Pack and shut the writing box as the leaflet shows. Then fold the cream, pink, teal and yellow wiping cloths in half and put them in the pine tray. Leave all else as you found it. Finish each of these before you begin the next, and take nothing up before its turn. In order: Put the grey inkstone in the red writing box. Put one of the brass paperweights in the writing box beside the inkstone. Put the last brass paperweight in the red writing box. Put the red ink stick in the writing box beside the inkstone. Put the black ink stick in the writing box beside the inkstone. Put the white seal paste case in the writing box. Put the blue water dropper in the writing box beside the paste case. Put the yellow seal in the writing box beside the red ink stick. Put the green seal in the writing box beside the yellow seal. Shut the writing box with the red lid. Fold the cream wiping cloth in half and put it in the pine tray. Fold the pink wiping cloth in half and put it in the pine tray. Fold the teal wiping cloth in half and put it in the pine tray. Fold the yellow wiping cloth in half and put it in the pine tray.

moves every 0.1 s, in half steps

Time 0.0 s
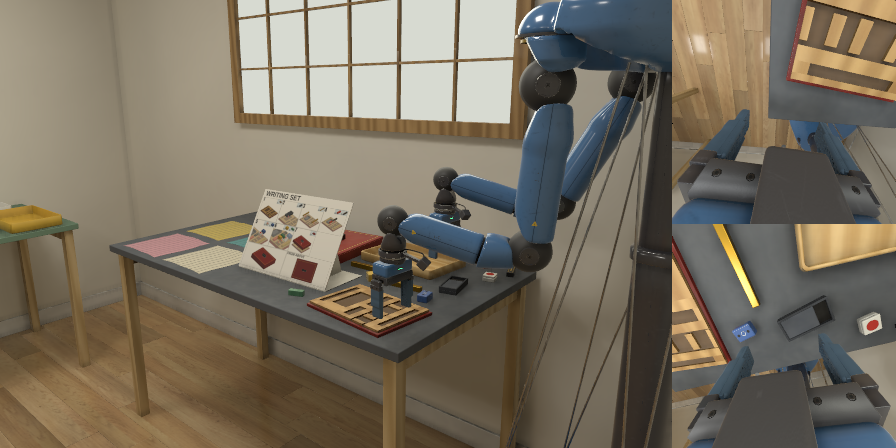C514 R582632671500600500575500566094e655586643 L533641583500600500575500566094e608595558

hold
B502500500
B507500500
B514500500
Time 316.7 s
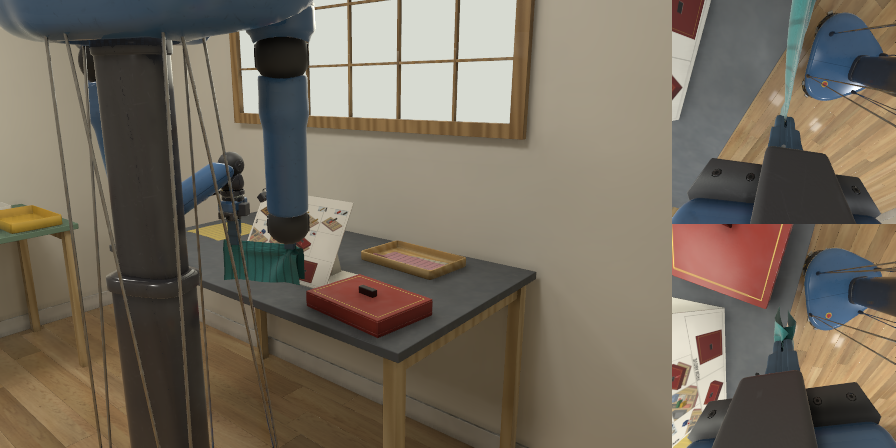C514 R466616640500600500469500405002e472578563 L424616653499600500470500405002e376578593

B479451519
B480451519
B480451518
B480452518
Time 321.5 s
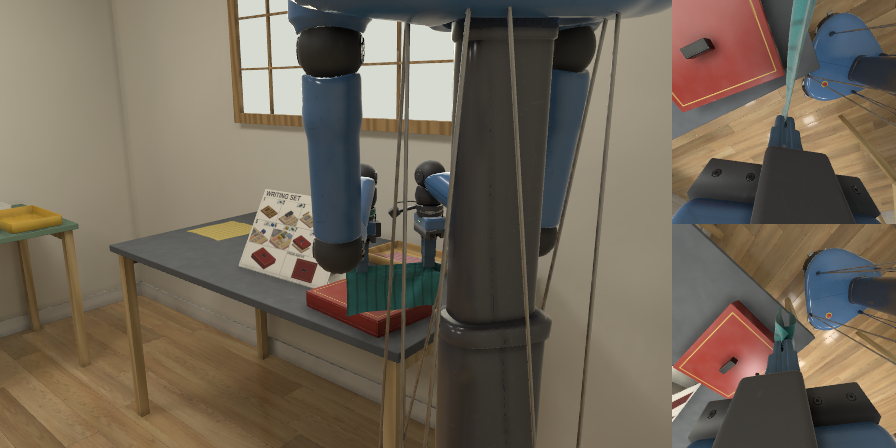C514 R558616596500600500520500402002e600578531 L516616587500600500521500402002e501578511

B515440549
B516438551
B516436553
B516434554
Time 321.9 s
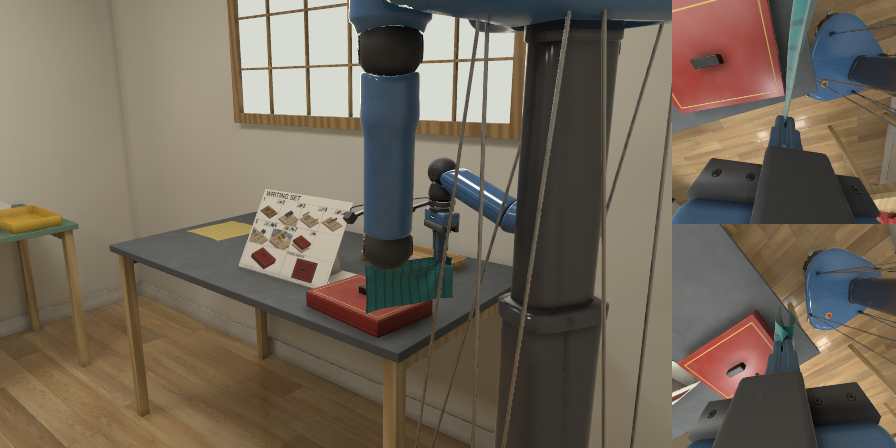C514 R568616609500600500536500407002e618578550 L527616593499600500536500407002e524578515

B516434554
B516435554
B515436553
B515437551
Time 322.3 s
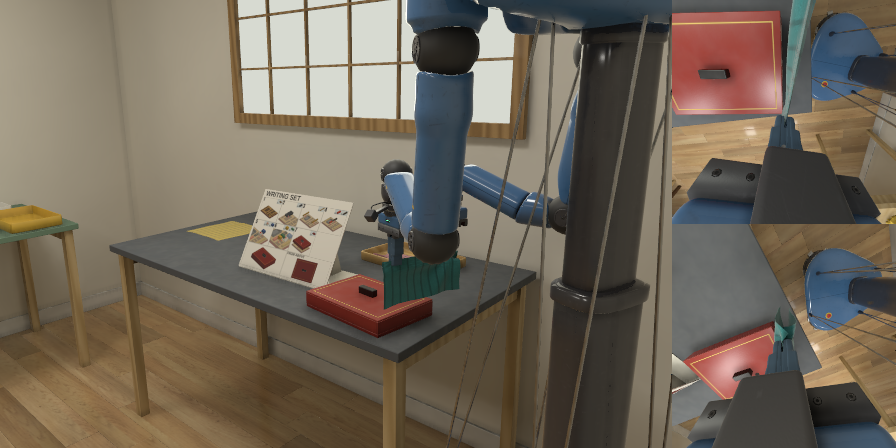C514 R575616622500600500551500414002e635578573 L538616600499600499551500414002e547578523

B514440549
B513444547
B512447544
B511452539
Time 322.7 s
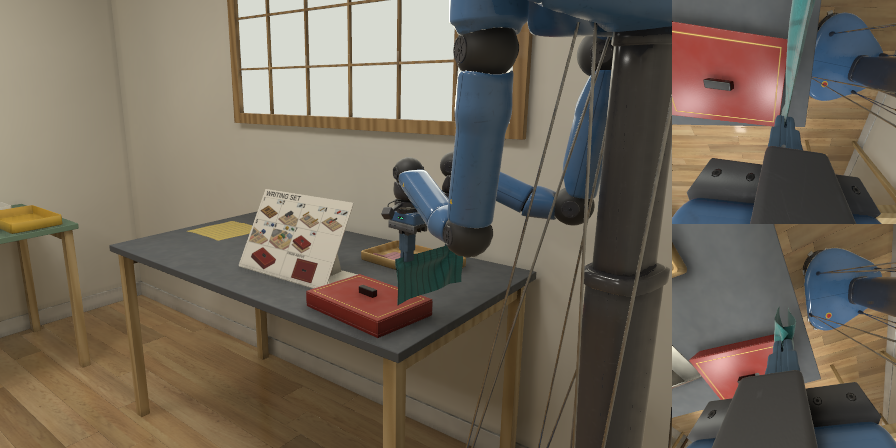C514 R580616635500600500562500422002e646578595 L546616608500600499563500422002e567578533

B510457535
B509463531
B507468526
B505474521
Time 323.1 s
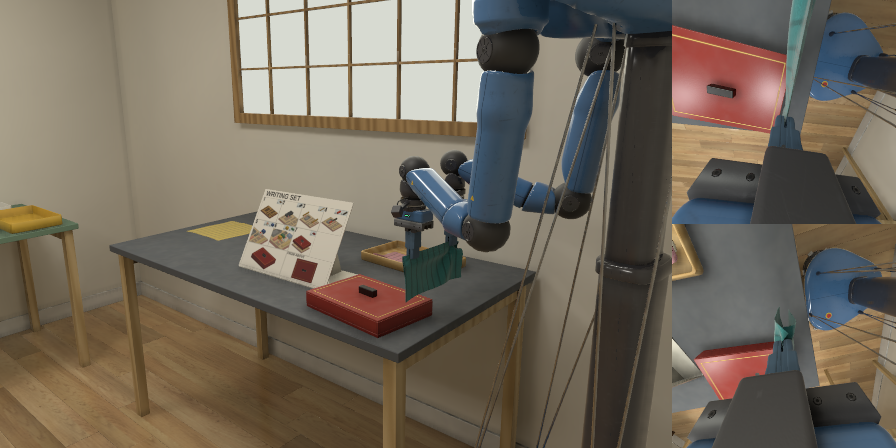C514 R581616644500600500569500428002e651578611 L550616614500600499569500428002e578578541

B503481515
B502488510
hold
B504495504
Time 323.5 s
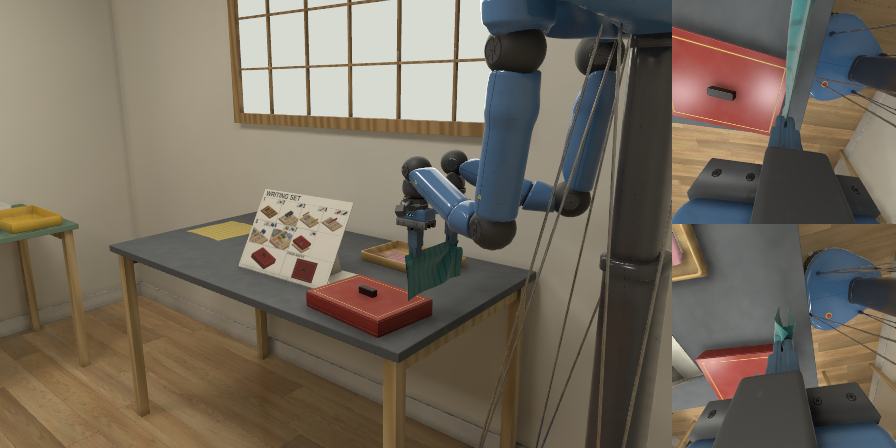C514 R582616646500600500571500430002e653578616 L552616615500600499571500430002e582578544

B510488508
B518478515
B525470520
B530463524
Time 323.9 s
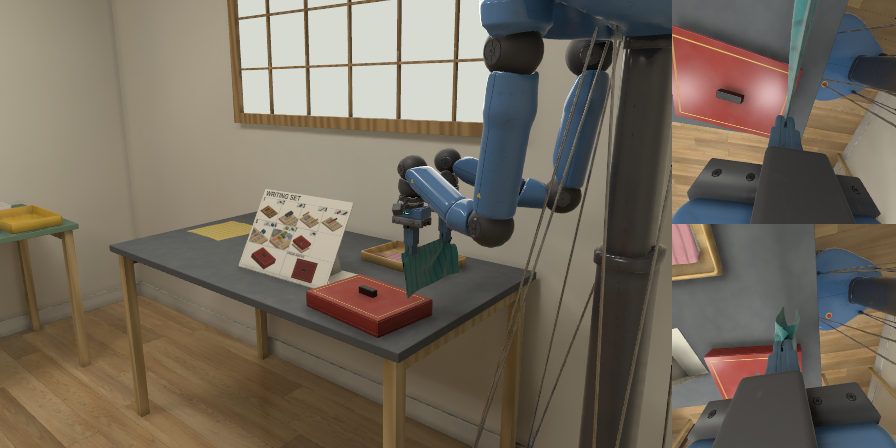C514 R578616655500600501574500433002e651578627 L549616622500600500575500433002e584578553

B533459527
B534458528
B533461527
B530465525
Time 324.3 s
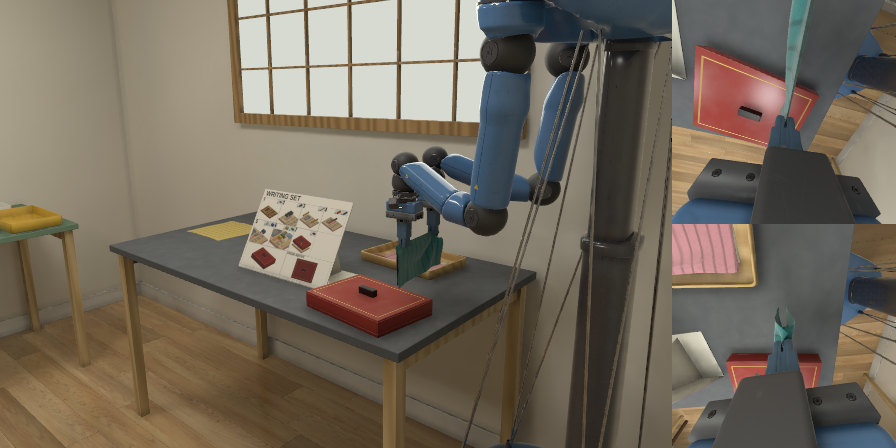C514 R572616675500600500580500440002e648578652 L546616640500600499580500440002e586578572

B525470522
B519477517
B512486510
B505494504
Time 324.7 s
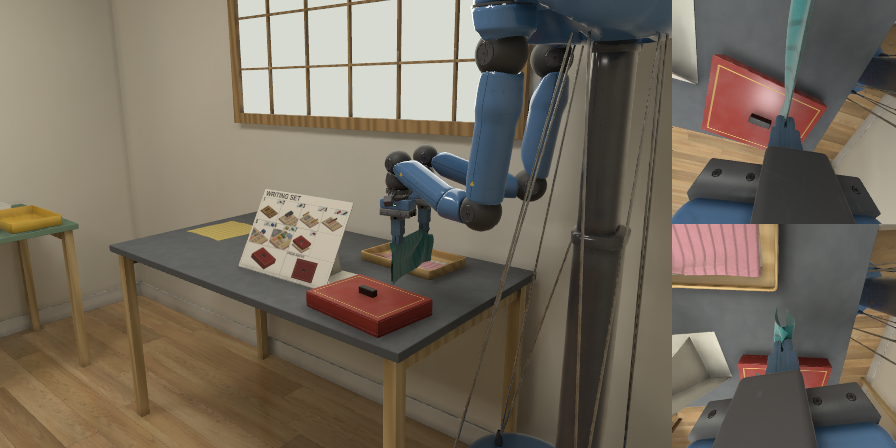C514 R568616684500600499582500443002e644578666 L543616648500600499582499443002e587578583

hold
hold
hold
hold
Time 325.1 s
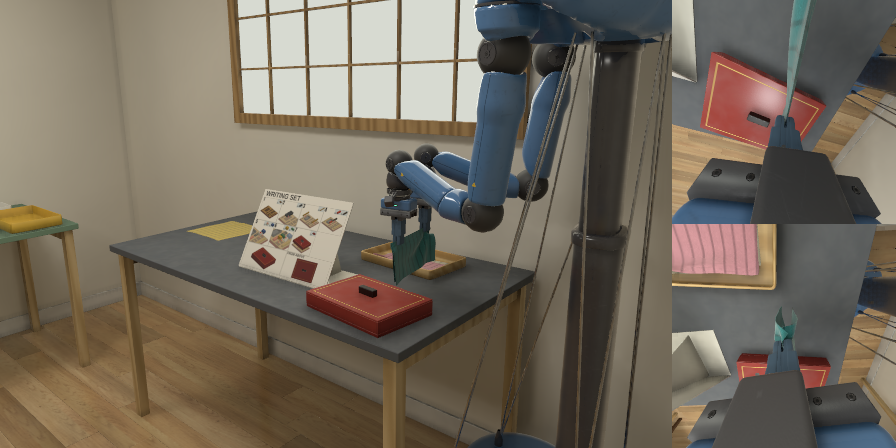C514 R568616682500600500582500443002e644578666 L544616646500600500582500443002e587578583

hold
hold
hold
hold
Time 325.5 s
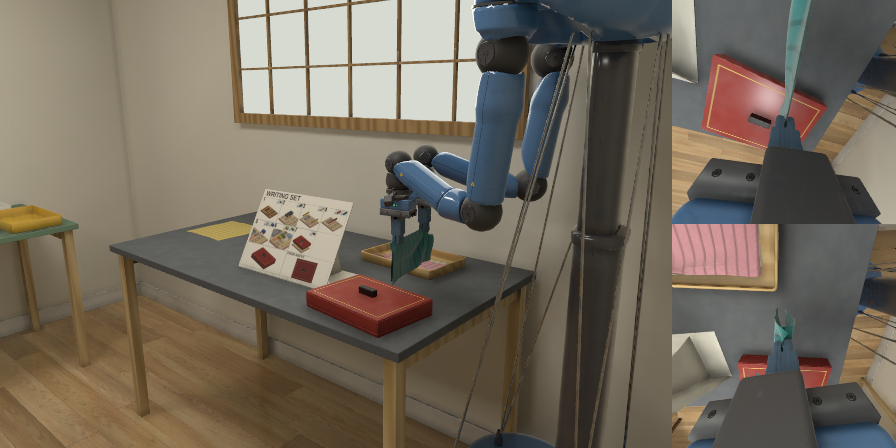C514 R568616683500600500582500443002e644578666 L544616647500600499582500443002e587578583

hold
hold
R500500509500496500500 L503500505499496498500
R502500521500492500500 L510500515500492496500
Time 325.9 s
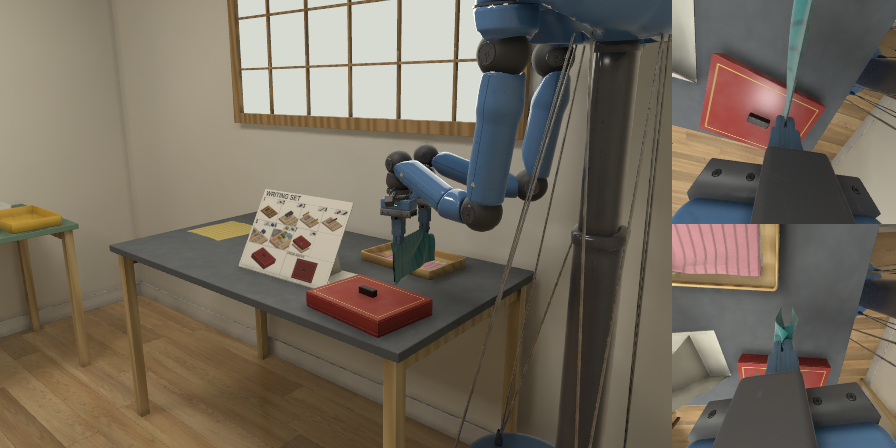C514 R568616684500600500583500445002e643578667 L544616647501600499584499445002e587578584

R501498538500488500500 L518500527497488495500
R502498553500482500500 L525498537496482493500
R501498564502476499500 L532496547495476489500
R500496572502474499500 L536496554494474487500
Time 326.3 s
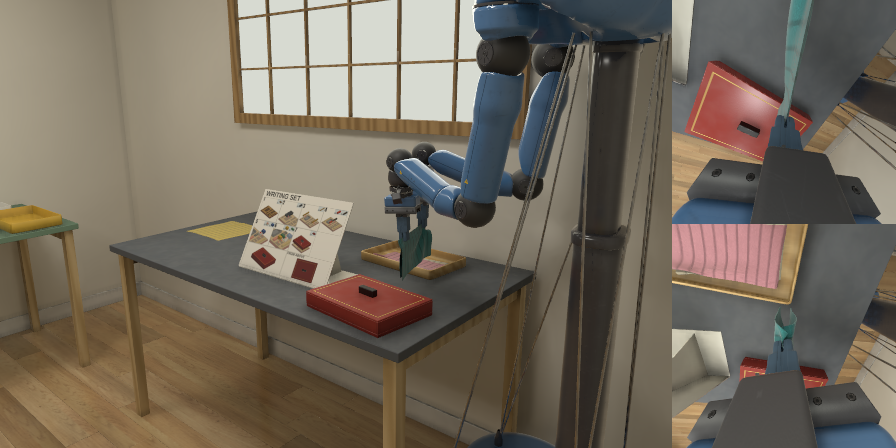C514 R568616694500600500590500456002e641578669 L549616655506600497590493456002e584577589

R501496573502472499500 L537498557494472487500
R501498573502472499500 L541498560496472488500
R501498573502472499500 L541496560496472488500
R500496572501472502500 L541496560497472486500
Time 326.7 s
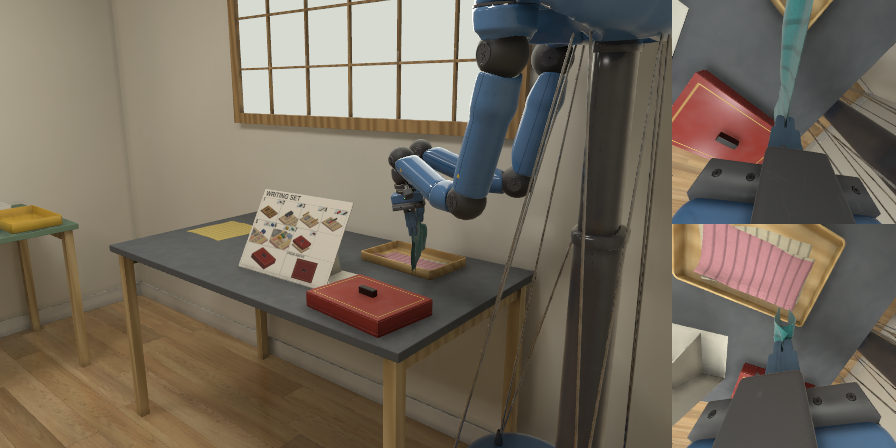C514 R568615712500600500598500478002e636577673 L559615670517598496596482479002e581575599

R499496570501472502500 L542496562497472486500
R498496568502472499500 L542496562498472487500
R500496567502474499500 L540498563500472487500
R500498567502474499500 L541498564501472484500
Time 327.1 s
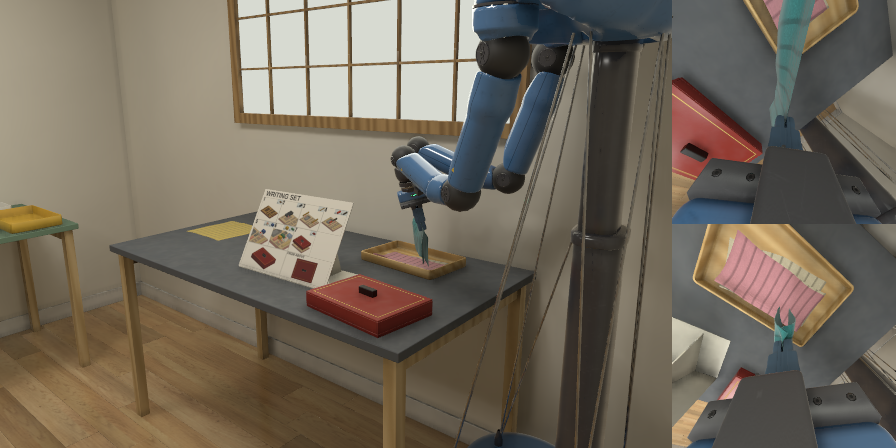C514 R568615727500600499600500499002e631575680 L568615683528596500596472499002e579571608

R499498565502472499500 L542496566502472486500
R498496564503472501500 L542496566500472487500
R498496564501472502500 L541498569502472486500
R499496561500472500500 L541498569503472487500
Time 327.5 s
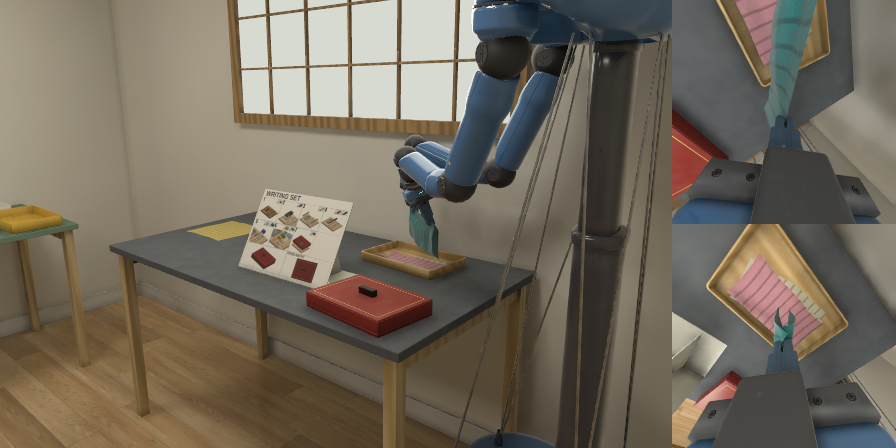C514 R568614740500600500598500518002e626572688 L575614697536593506592464516002e579567617

R499496561502474499500 L541496569504472487500
R500496558503474501500 L540496572504472487500
R499496556501472502500 L539496570504472487500
R501498555500474500500 L539496570505474488500
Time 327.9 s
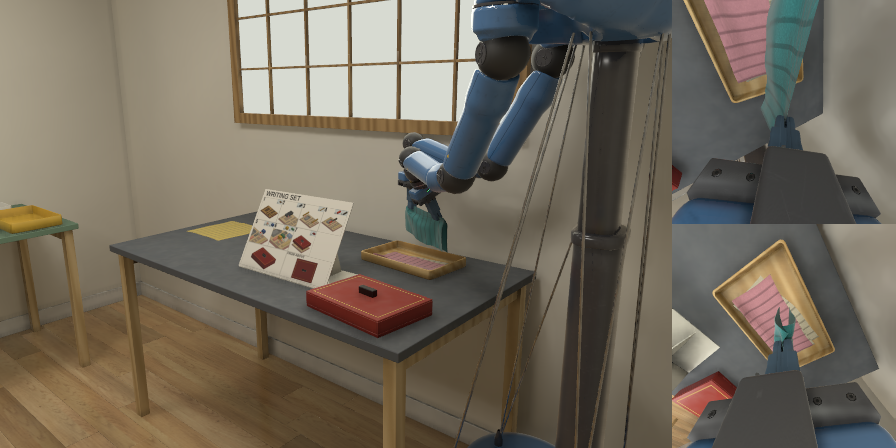C514 R568614754500600500591500540002e623568696 L585614714542589519581454536002e579563625

R502498553502474499500 L540498572505474488500
R502496553503474501500 L538498573507472487500
R501496551501474502500 L537496573508472489500
R500496549500474500500 L535496570508474489500
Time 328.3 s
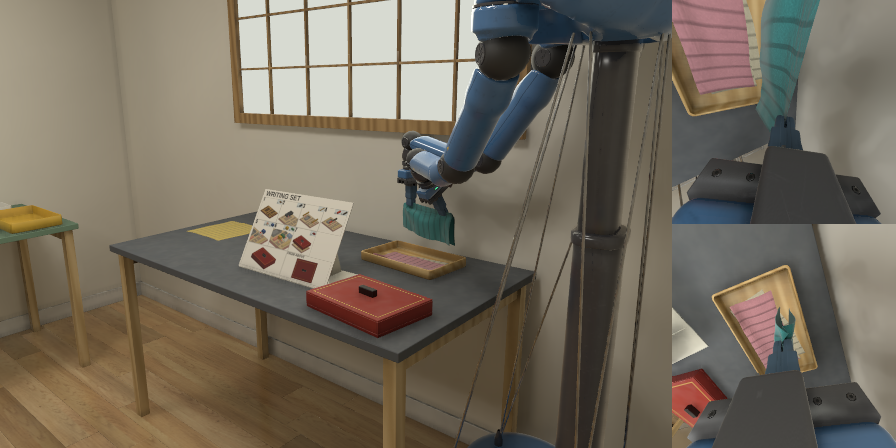C514 R568613766500600500582500558002e620563704 L593613730544584531569446548002e581558632

R502498544500478500500 L532496564508478489500
R503498537500482500500 L526498556507480492500
R502498526503486501500 L520498539504486496500
R501498515503492501500 L512496523503492496500
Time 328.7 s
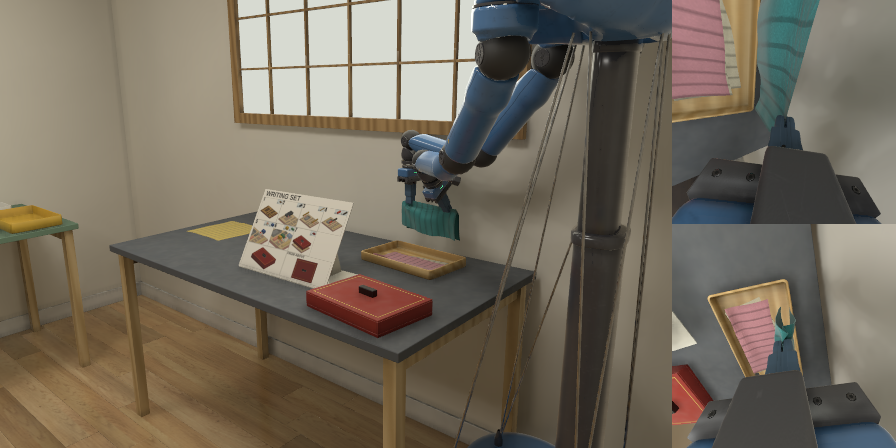C514 R569613773500600500574500568002e618558709 L598613741544580540559440554002e583552639

L507498510
R498496501500498500500 L503498501502498499500
R499498498
hold
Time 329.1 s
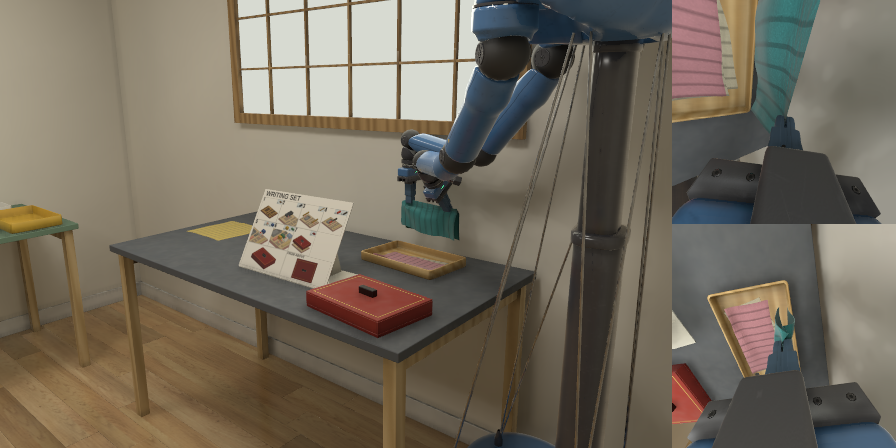C514 R569613773500600500573500569002e617558710 L598613741544580542558440554002e583552639

hold
R500510500e500510500 L503508501e501508502
R500526500e500526500 L503526501e501524502
R500540500e500538500 L502540499e501538502
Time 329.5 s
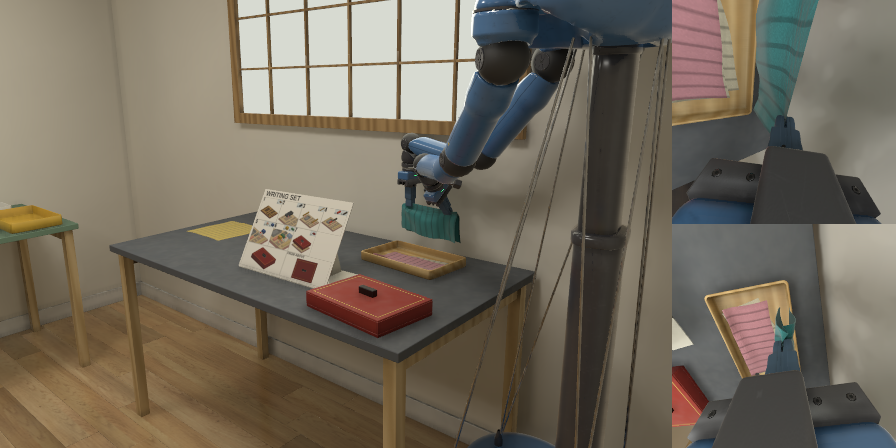C514 R569617773500600500573500568002e617561710 L598617741544580542558440554002e583554639

R498548501e500542500 L499548498e499540503
R498548501e500542500 L499548498e499538503
R500542500e500540500 L500542500e501538502
R500536500e500540500 L502538499e500538500
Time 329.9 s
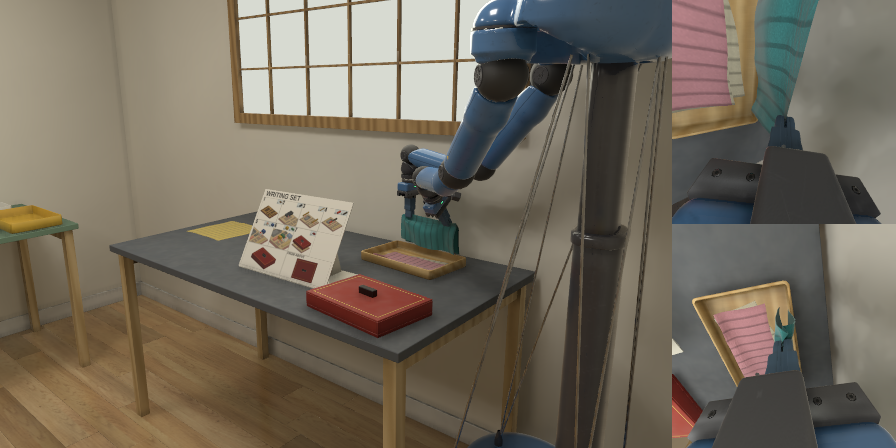C514 R568628773500600500573500568002e617570710 L598627742544580541558440554002e583563640

R500528500e500540500 L502530499e501542497
R500514500e500530500 L501516497e501534497
hold
hold
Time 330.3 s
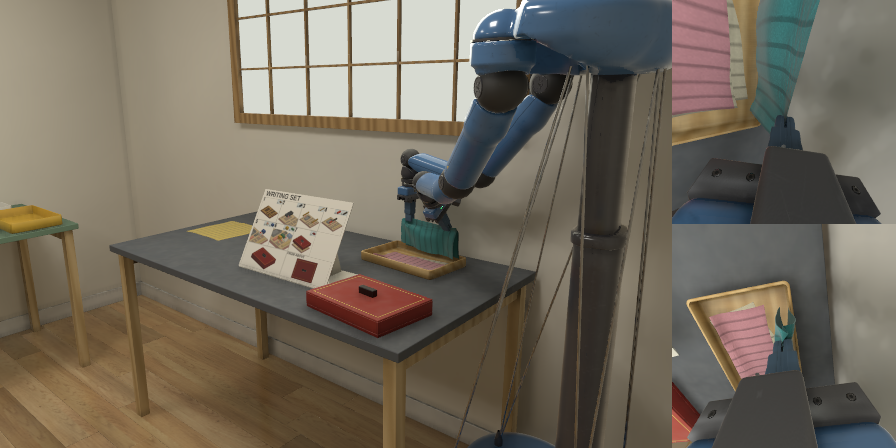C514 R568630773500600500573500568002e617576710 L598630741544580541558440554002e583570639

hold
hold
hold
R497504499 L499502498498500501500
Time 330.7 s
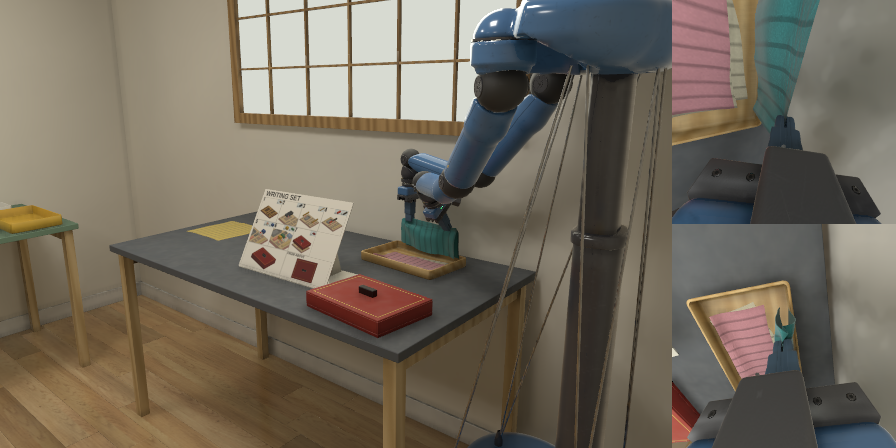C514 R568630773500600500573500568002e617575710 L598631741544580541558440554002e583569639

R494508496 L496506496
R487512491 L490510489496500502500
R482514487 L485516483496500504500
R480518483 L479520481496500504500
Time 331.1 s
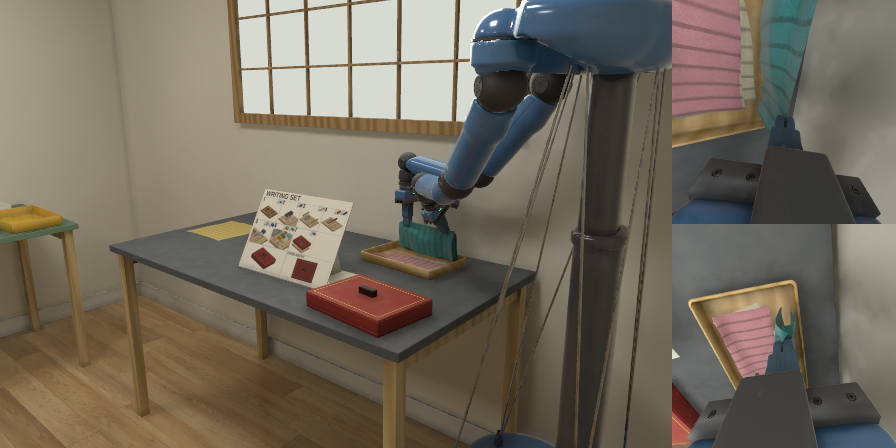C514 R566633771500600500573500568002e616575709 L596633740542582540559442556002e583570638

R478524482 L479524479496500504500
R475524481 L479526479494500505500
R476524483 L477526480494500505500
R478524482 L478526478494500505500
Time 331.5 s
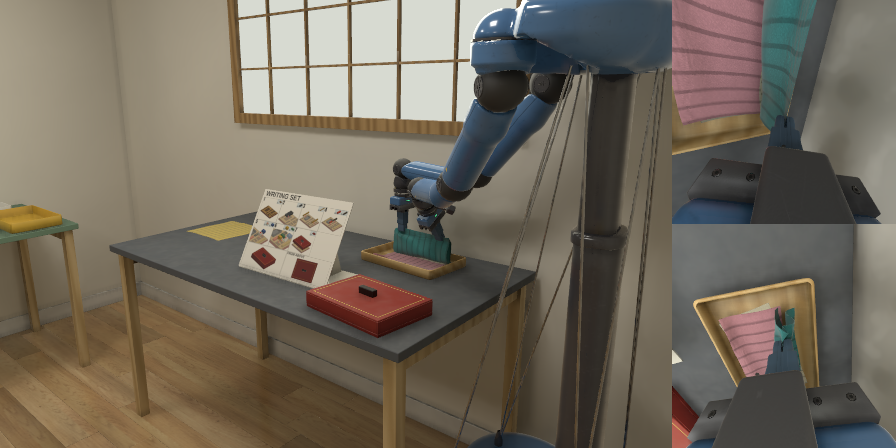C514 R560639767500600500573500568002e614575708 L590639735538585536562447558002e581571637

R477524480 L478526478496500504500
R477522480 L478524478496500504500
R477522480 L477524476496500504500
R477524480 L477524476496500504500
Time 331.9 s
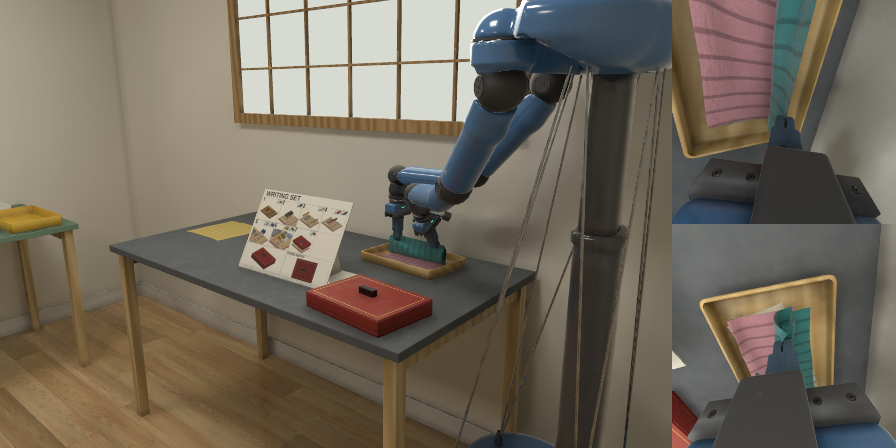C514 R555644762500600500573500568002e612574706 L585644730535587534564451560002e580573635

R476524478 L478526478495500503500
R476522478 L478526478493500504500
R477522480 L478524478494500505500
R477522480 L478524478496500504500
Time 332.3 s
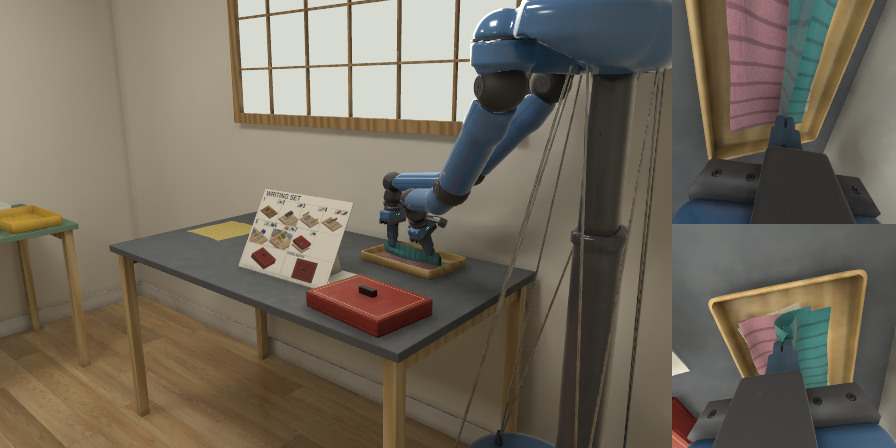C514 R550650758500600500573500568002e608573705 L580649726533589531565455561002e579573634

R477522480 L478524478496500504500
R479520484 L479522479496500504500
R481516485 L482518482496500504500
R488512490 L488512486
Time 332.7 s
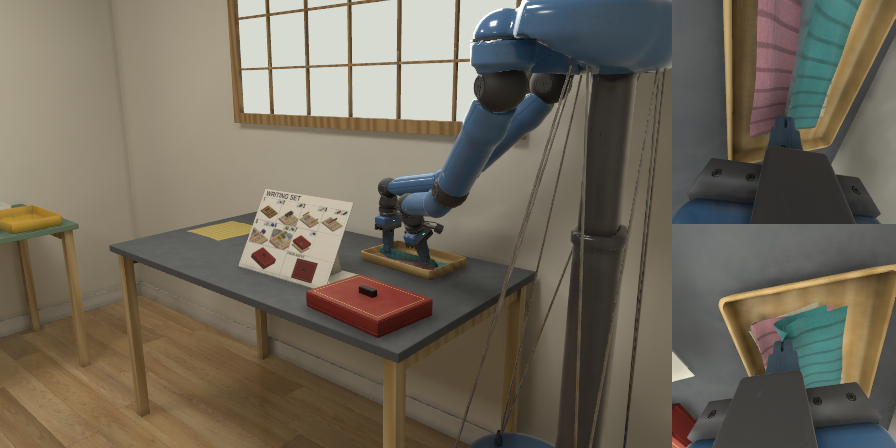C514 R546654754500600500573500568002e604571705 L576654722530591528566459563002e577574632

R493508495 L493508490
hold
R497498499
hold
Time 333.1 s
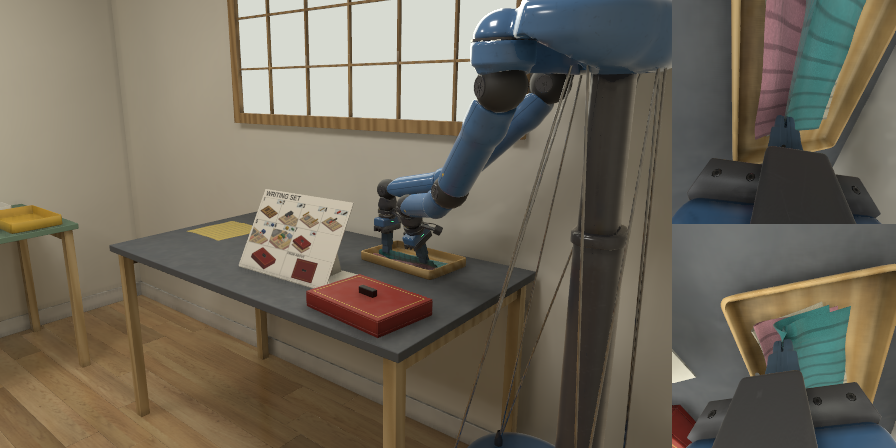C514 R545655753500600500573500568002e604570705 L575654722530591528566459563002e577575632

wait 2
R498498501
R496496497500496500500 L501500497498498501500
R493496495501494502500 L501500497498496501500
R490496494501494502500 L501498497500494500500
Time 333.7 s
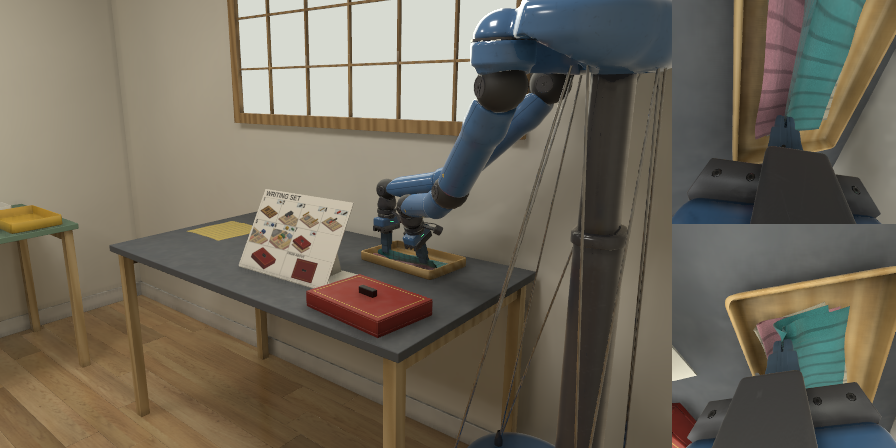C514 R544654753500600500571500570002e603570705 L575654721529592528566460564002e577575632

R492498493500494500500 L501498497500494500500
R492496493500492500500 L501498497500494500500
R493496495 L501498497499494498500
R494498496503496501500
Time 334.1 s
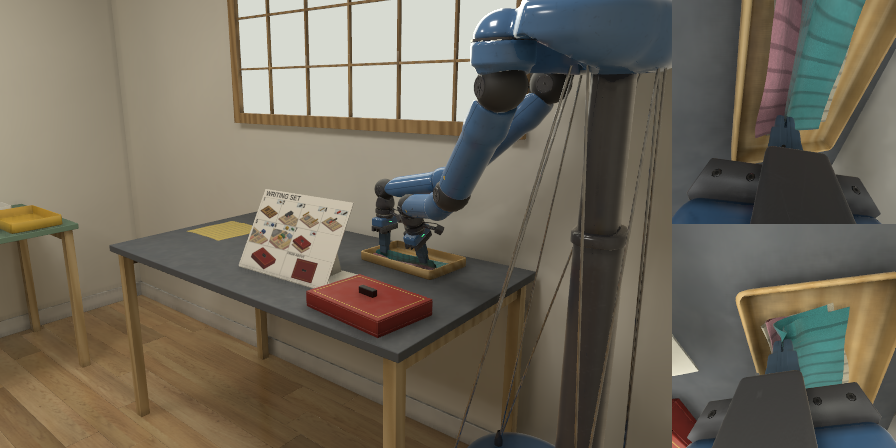C514 R543654751500600500568500573002e602570704 L575654721528591530562459567002e578576630

hold
L502500499498500501500
R501498502500500500500
hold
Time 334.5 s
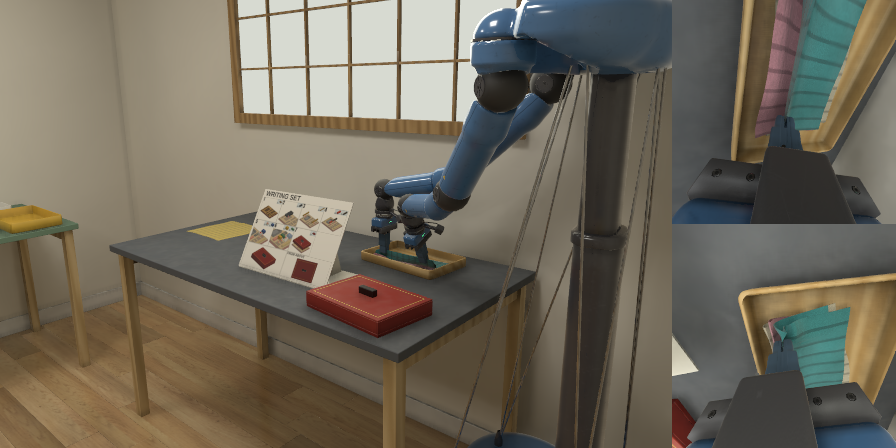C514 R542654751500600500568500574002e602570704 L575654721527592529562460567002e578576630

hold
R498498501
hold
hold
R500498500500500500510
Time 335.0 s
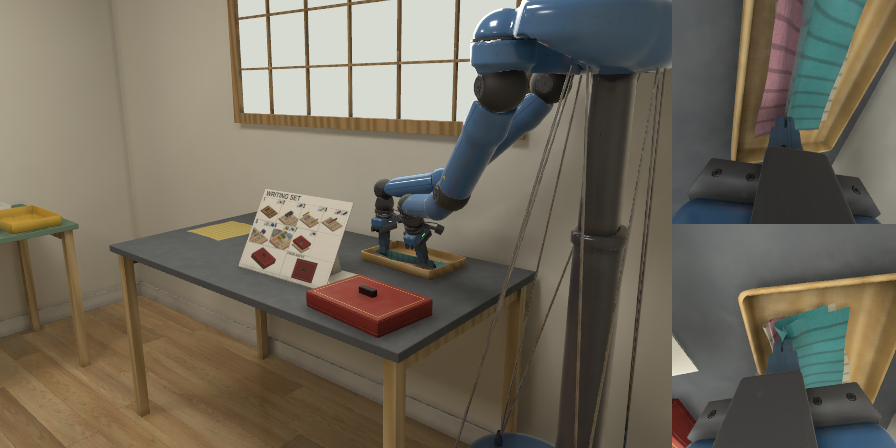C514 R542654751500600500568500574002e602569704 L575654721527592529562460567002e578576630

hold
hold
R501500502
hold
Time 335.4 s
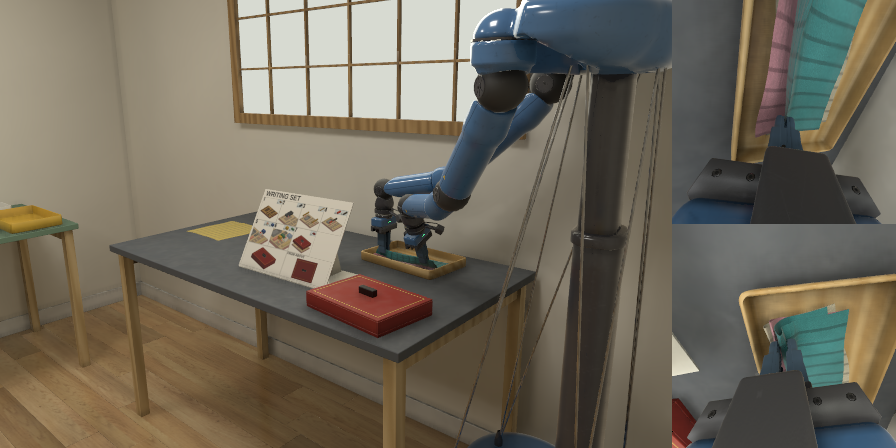C514 R542654751500600500568500574012e602569704 L575654721527592529562460567002e578576630

hold
hold
hold
R504500496500500500504
R509498491
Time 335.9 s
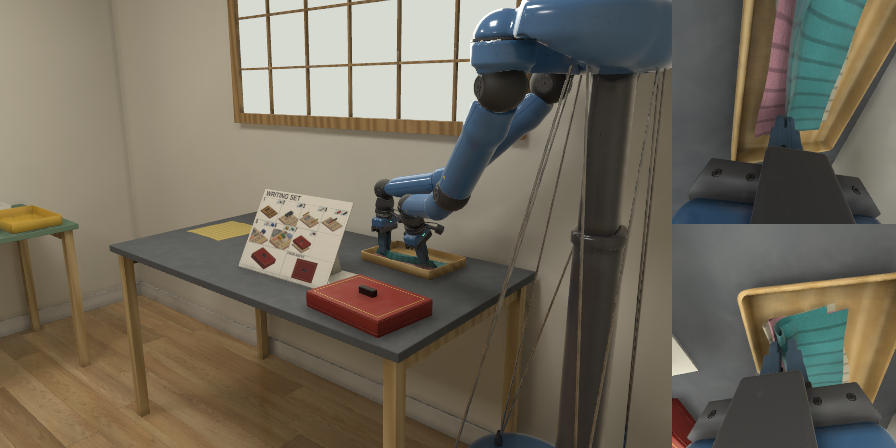C514 R543654750500600500568500574012e602570704 L575654721527592529562460567002e578576630

R514498488
R516500488
R513500491
R510500493
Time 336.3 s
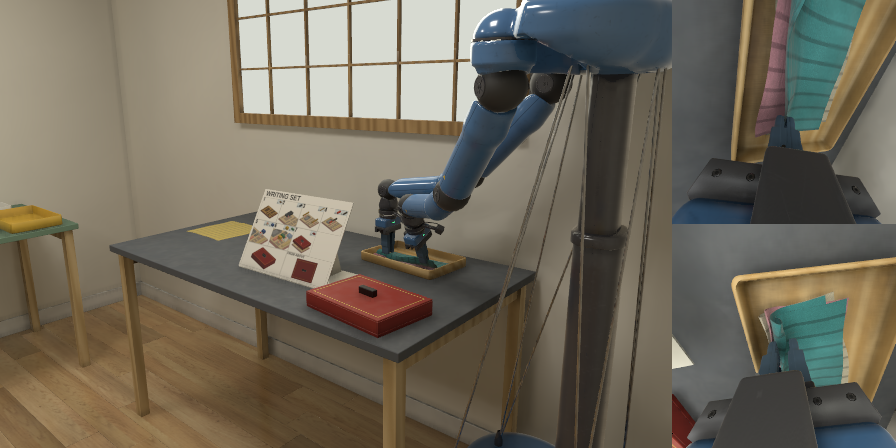C514 R546654748500600500568500574016e606574701 L575654721527592529562460567002e578576630

R506500495
hold
R500498500
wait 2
R500500500500500500484
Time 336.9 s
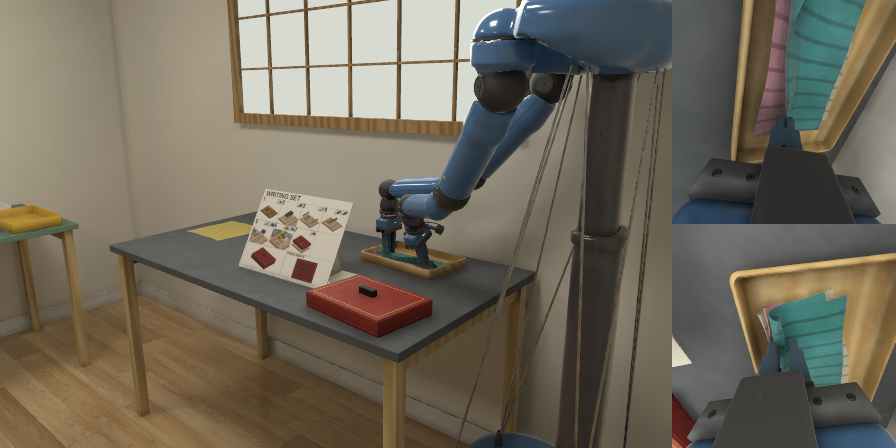C514 R546654748500600500568500574016e607576700 L575654721527592529562460567002e578576630

hold
hold
R500498500
hold
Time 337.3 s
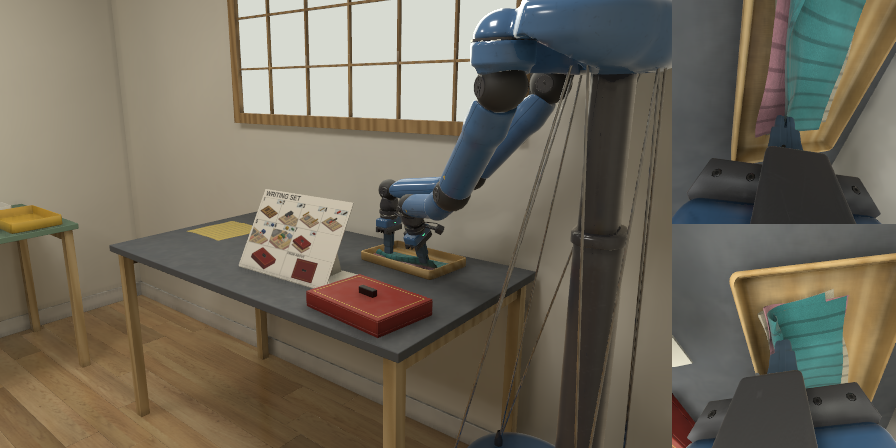C514 R546654748500600500568500574000e607575700 L575654721527592529562460567002e578576630

hold
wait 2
R500494500501500502540
R500488500
R499484507
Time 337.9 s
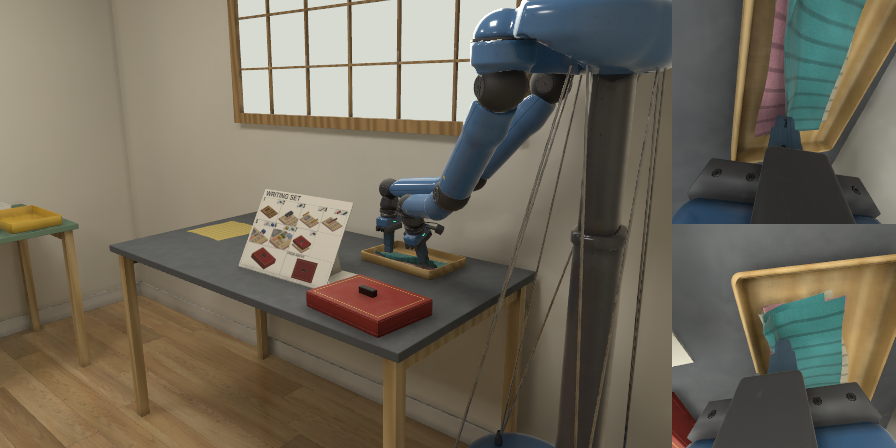C514 R546653748499600501568500574000e608576699 L575654721527592529562460567002e578576630

R497484517
R494488523
R493490526
R495494521
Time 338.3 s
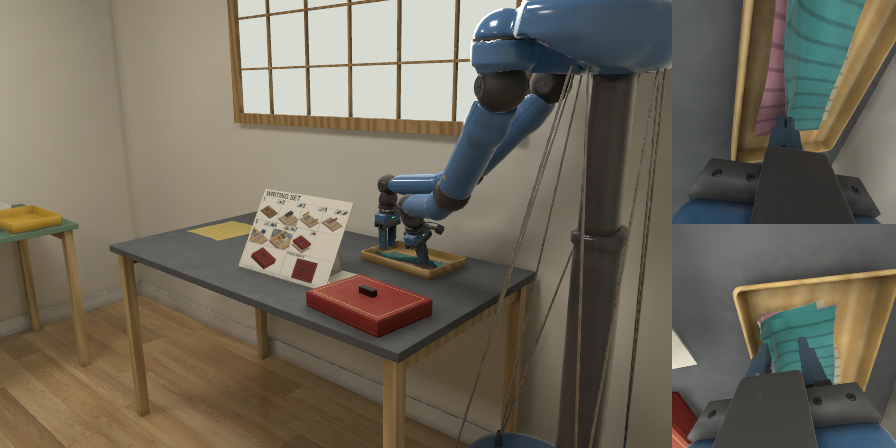C514 R545650753499600501568500574040e606573703 L575654721527592529562460567002e578576630

R496496515
hold
hold
hold
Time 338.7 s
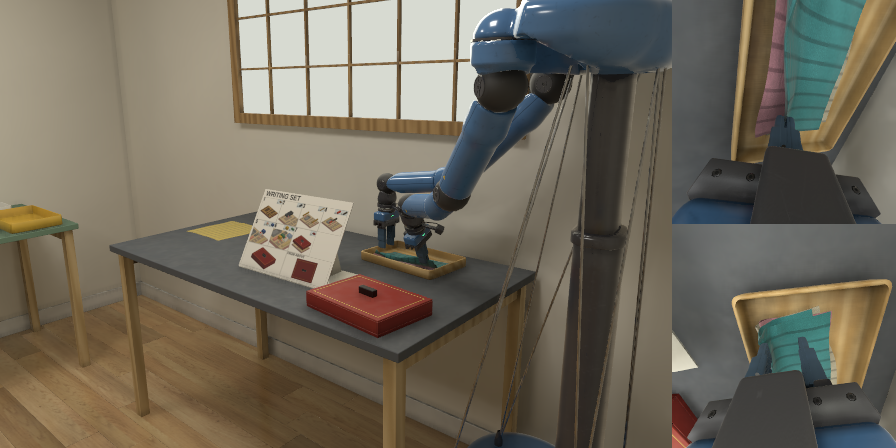C514 R545650755499600501568500574040e605571705 L575654721527592529562460567002e578576630

R500500500
hold
hold
hold
R501500493500500500484
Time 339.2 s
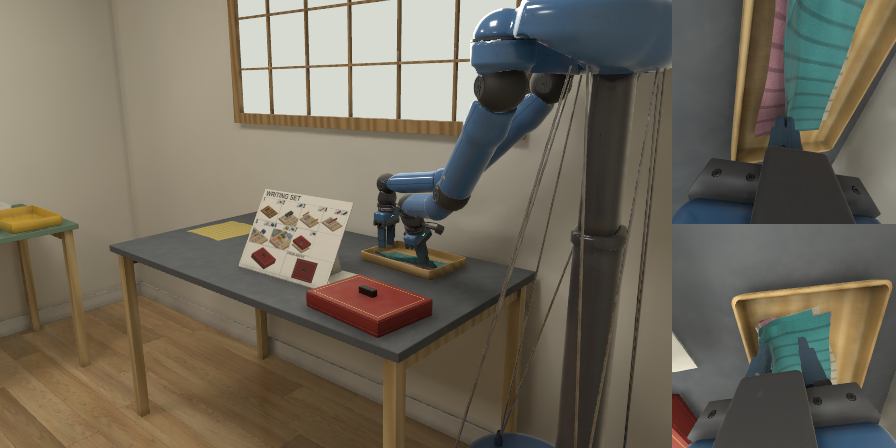C514 R545650755499600501568500574040e605571705 L575654721527592529562460567002e578576630

R500500487
R501500479
R501500475
R500502473
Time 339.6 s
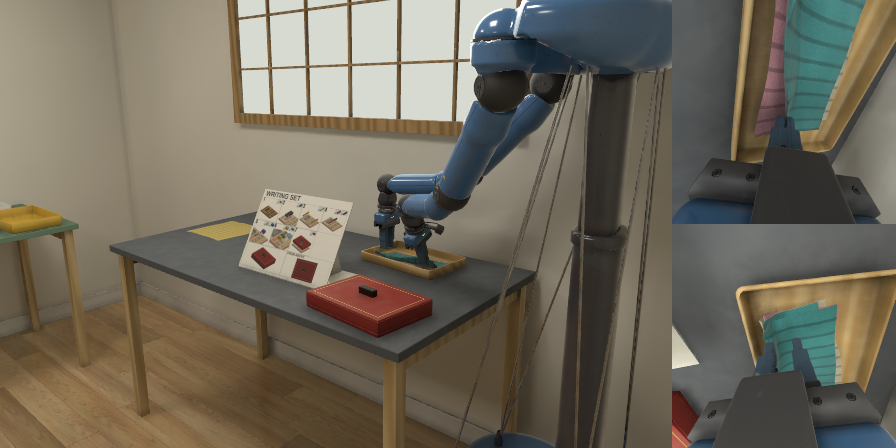C514 R545650751499600501568500574025e606574701 L575654721527592529562460567002e578576630

R501500475
R501500479
R499500485
hold
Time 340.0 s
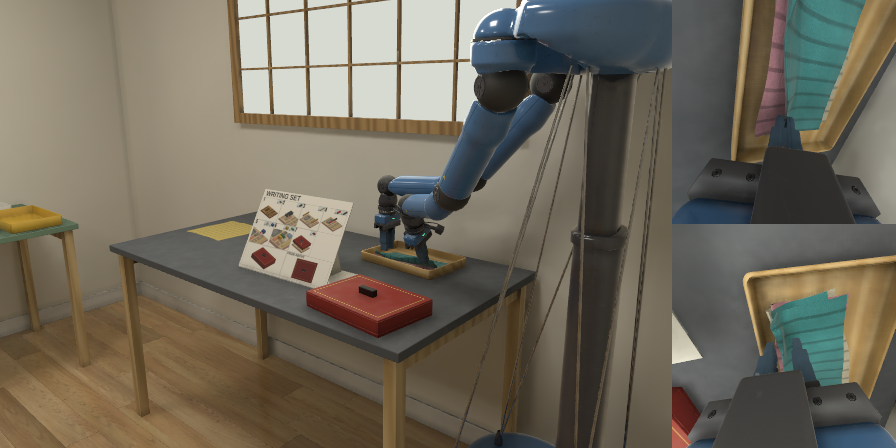C514 R545650746499600501568500574024e608577698 L575654721527592529562460567002e578576630

hold
hold
hold
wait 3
R501504497499500498494
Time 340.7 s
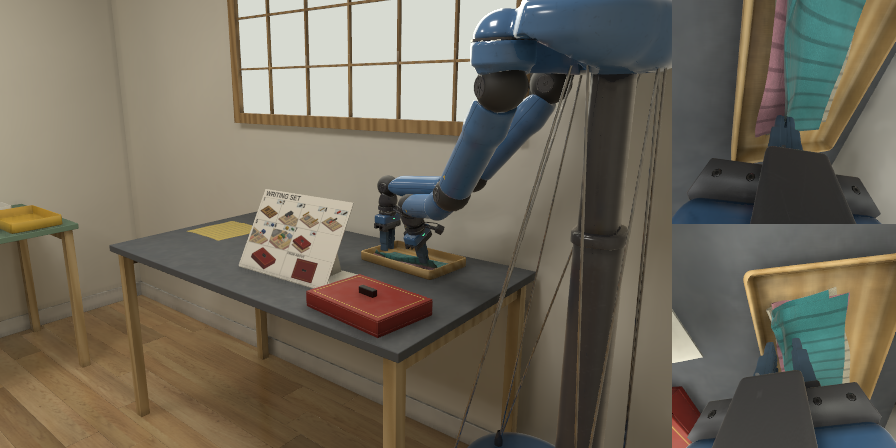C514 R545650746500600501568500574024e608577698 L575654721527592529562460567002e578576630

R501506497499502498500
R502510499500504500500
R502512499500504500500
R501514497
